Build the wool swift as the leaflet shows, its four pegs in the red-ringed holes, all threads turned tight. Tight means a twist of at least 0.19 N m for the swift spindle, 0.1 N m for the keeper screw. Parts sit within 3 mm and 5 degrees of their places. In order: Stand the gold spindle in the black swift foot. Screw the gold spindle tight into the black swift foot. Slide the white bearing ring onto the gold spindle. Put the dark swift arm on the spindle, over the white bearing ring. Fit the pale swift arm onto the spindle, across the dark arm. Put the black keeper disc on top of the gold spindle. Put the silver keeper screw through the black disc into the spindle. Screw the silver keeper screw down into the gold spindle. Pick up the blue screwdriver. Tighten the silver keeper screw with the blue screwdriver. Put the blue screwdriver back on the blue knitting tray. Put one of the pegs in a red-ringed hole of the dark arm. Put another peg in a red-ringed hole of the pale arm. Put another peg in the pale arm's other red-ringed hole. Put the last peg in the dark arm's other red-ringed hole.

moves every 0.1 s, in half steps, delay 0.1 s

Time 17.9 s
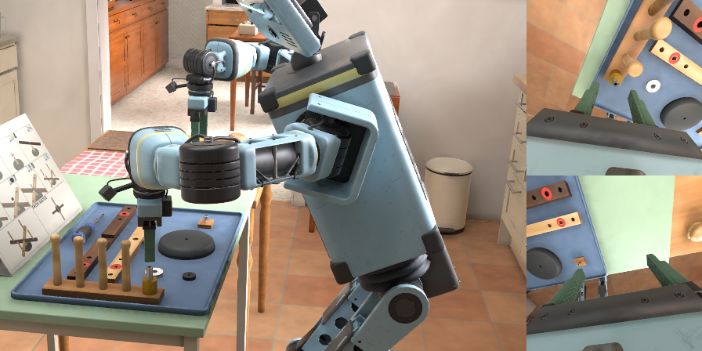C519 R458647745500600499510501599110e510596803 L444670601500600500483500599053e479599534

L499554504
L499562501
L500558500
L500544500
L500530500501500501500
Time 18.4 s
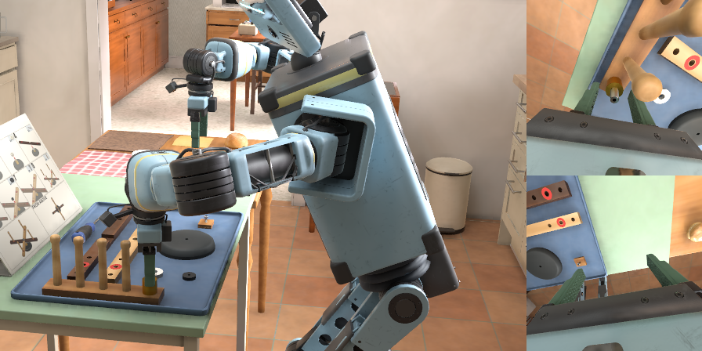C519 R458647745500600499510501599110e510596803 L444683601500600499483501599053e477604536

L500520500
hold
hold
L501500501500500500460
L501500499500500500460
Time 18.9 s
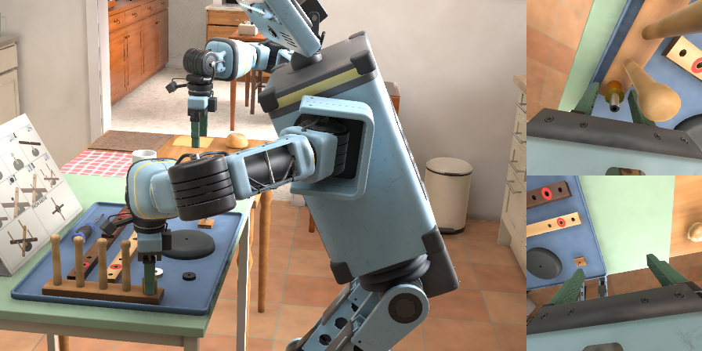C519 R458647745500600499510501599110e510596802 L444687601500600500483500599046e476606536

L501500499500500500460
L500500500500500500468
hold
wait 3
L500478500e501486499
L500456506500494500500e501476499
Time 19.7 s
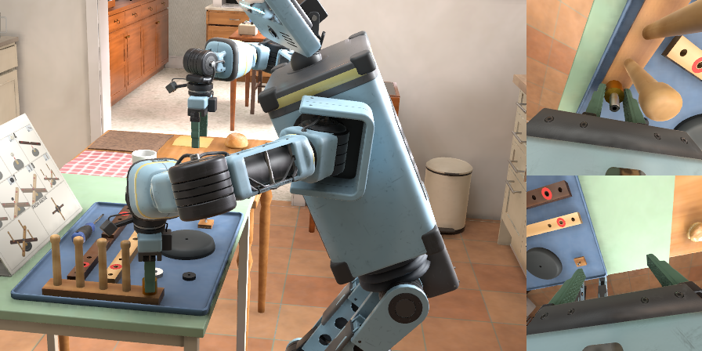C519 R458647745500600499510501599110e510596802 L444687601500600500483500599032e477607536

L501444523499474499500
L505444542500452497500
L507468561501434499500
L509492573500422500500
L510502577499416499500e443496559
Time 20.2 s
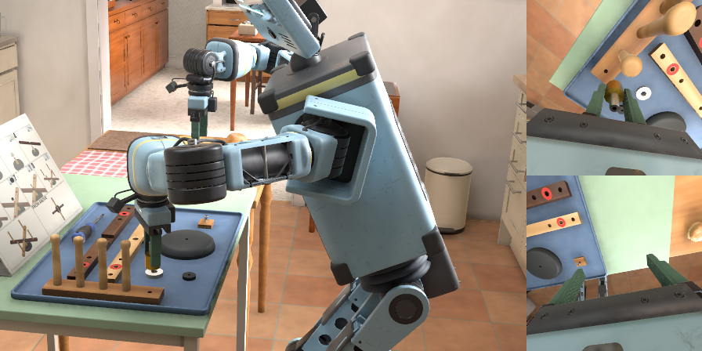C519 R458647745500600500510501599110e510596803 L445675610500600500452500588032e472601540

L510504577500414500500e446494565
L508504578500412500500e450500563
L510504577500412500500e453506566
L510504577500414500500e458506567
L510504577501414501500e462506574
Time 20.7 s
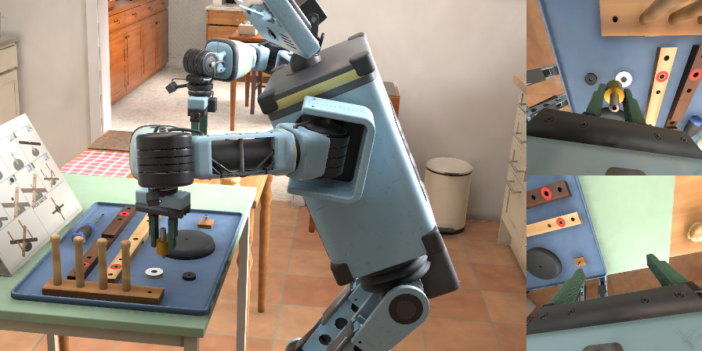C519 R458647745500600500510500599110e510597803 L448677631501600499403501526032e457602558

L509504579501414501500e466508569
L510504577501414499500e471510573
L509504573501416499500e475508575
L509504570500422500500
L508502559500436500500
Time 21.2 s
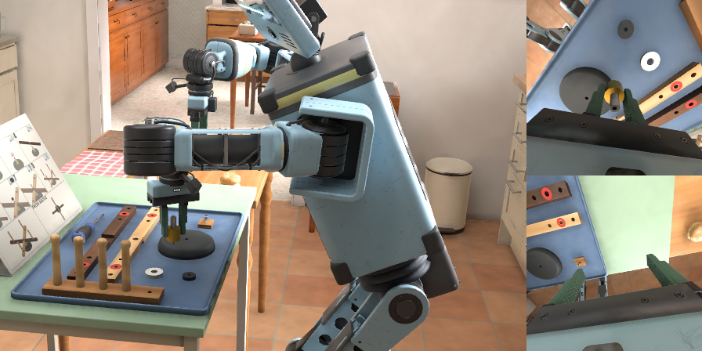C519 R458647745500600500510500599110e510597803 L451678655501600499419500442032e448604582

L505500545501450501500
L504502531501464501500
L502500524500474500500
L502498515500482500500
L502500510500488500500
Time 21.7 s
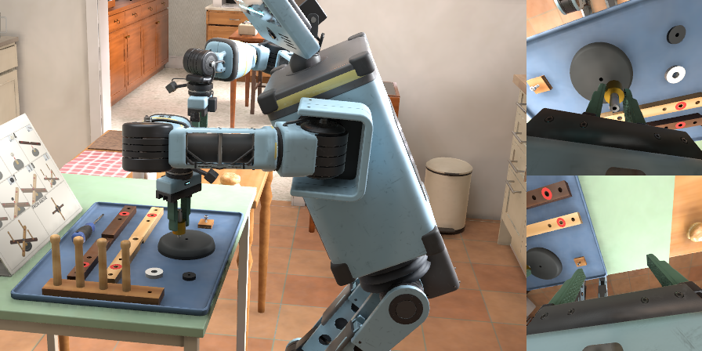C519 R458647745500600500510500599110e510597803 L452679664500600499445500416032e446606590

hold
hold
L500498500
hold
hold
L509500508
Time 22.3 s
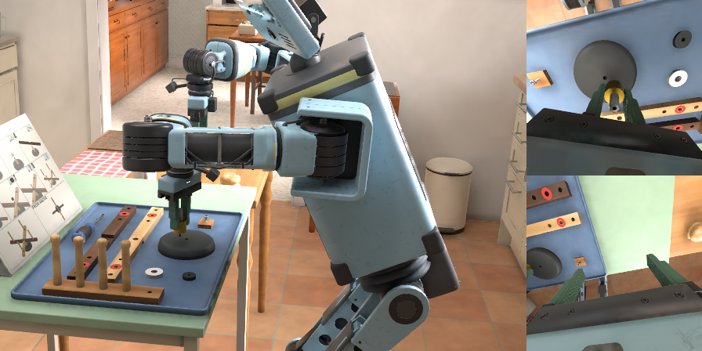C519 R458647745500600499510501599110e510597803 L452679666500600499450500414032e446606591

L516502518
L518504519
L513506515
L509508508
L503508503
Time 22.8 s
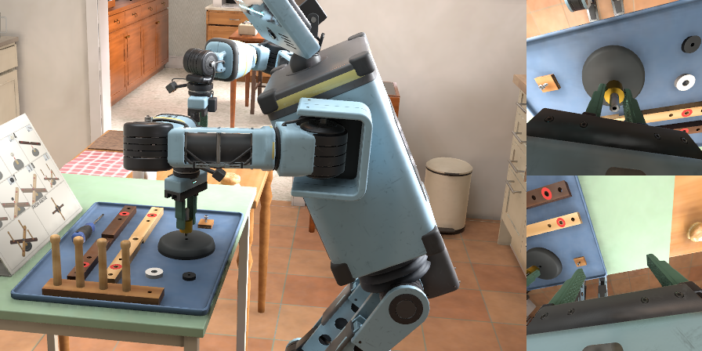C519 R458647746500600499511501599110e510597803 L456680670500600499450499414032e446607595

L500508500
L500508500e500498500
L500508500
L500508500
L500510500
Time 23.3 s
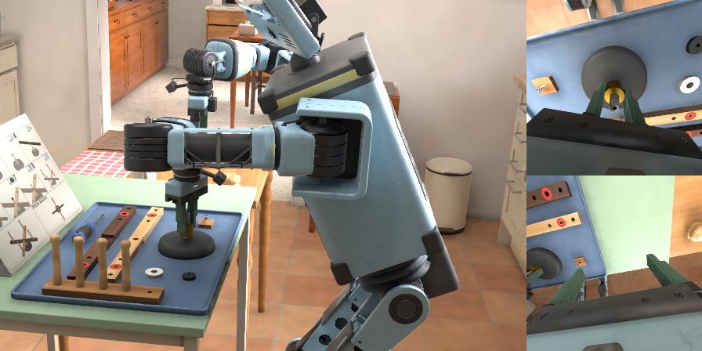C519 R458647745500600499510501599110e510596803 L456683670500600499450500414032e446608596

L500508500
L500506500
hold
hold
L500502500501522499500
L500502500501548499500
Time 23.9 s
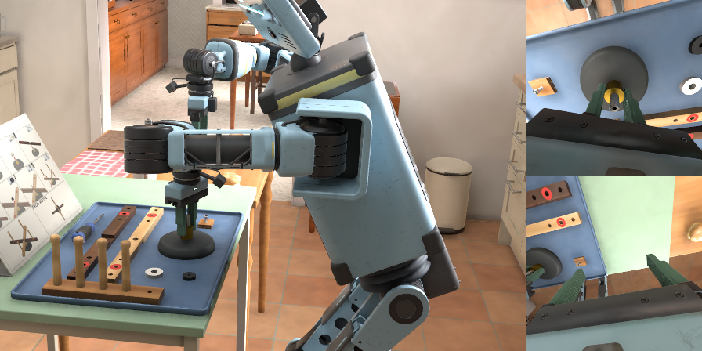C519 R458647745500600499510501599110e510596803 L456684670500600499448499415032e446609596

L501502499500574500500e500492500
L501502499500594500500
L501502499500604500500
L501502499500606500500e500492503
L501502499500606500500
